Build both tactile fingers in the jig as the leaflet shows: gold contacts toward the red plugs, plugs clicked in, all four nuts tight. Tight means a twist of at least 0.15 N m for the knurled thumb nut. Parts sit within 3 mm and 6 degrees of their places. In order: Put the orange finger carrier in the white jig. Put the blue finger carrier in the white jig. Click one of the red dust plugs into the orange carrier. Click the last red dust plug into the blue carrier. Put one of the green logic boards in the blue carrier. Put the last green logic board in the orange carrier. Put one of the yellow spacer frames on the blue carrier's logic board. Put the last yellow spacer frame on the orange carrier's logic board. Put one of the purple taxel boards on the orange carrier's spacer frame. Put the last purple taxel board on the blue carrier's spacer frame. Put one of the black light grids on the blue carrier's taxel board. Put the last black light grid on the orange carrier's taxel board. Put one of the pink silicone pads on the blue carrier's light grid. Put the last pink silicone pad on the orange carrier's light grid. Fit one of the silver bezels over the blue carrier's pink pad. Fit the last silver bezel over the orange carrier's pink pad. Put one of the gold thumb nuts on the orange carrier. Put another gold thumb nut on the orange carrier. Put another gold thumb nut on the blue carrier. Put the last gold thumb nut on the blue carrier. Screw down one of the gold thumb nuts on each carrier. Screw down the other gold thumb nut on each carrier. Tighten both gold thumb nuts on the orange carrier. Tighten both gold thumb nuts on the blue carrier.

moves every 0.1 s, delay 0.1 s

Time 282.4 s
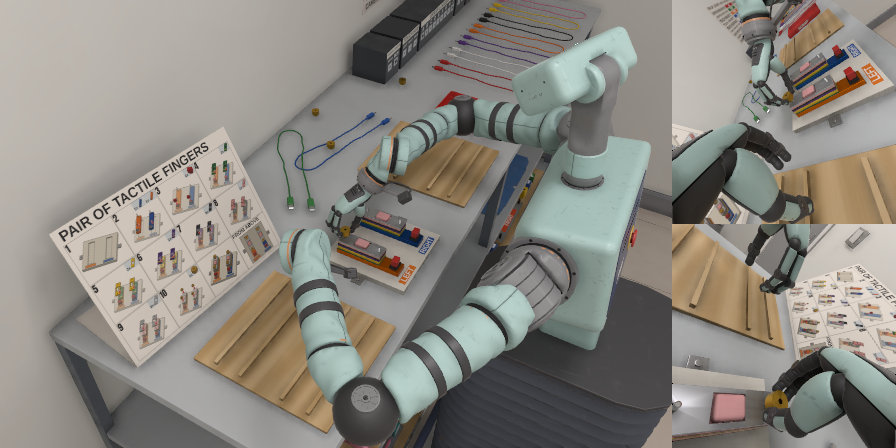C542 R507730498496600502406497465016t512525604i518554605m504554605e577696563 L491723455500600500500500400043t513489605i518434605m504433605e511688363

R501499501t501508498i499494498m500497499
R501500501t500503500i500498500m500499500
Rt500499500i500501500m500501500
R501500501t500499500i500501500m500502500
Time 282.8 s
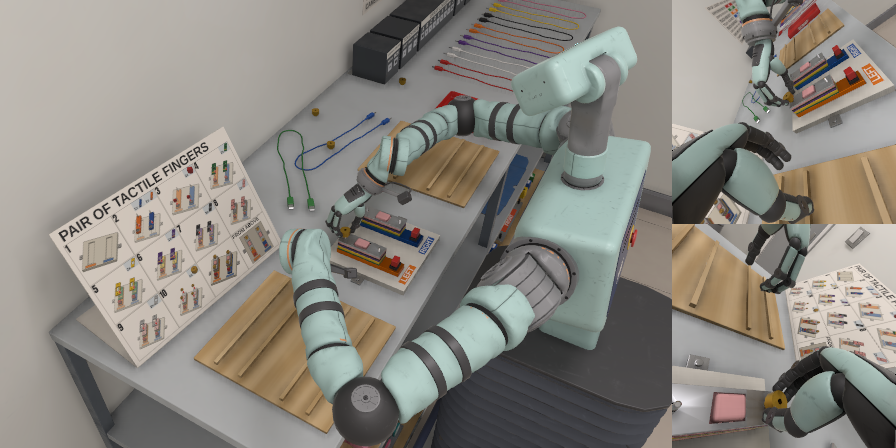C542 R507730498496600502406497465018t513524605i518555606m503554605e577697563 L491723455500600500500500400043t513489605i518434605m504433605e511688363

Rt500498500i500502500m500503500
R501497500t500498500i500502500m500503500
R502489501t500494500i500506500m500506500
R501482506500501500500
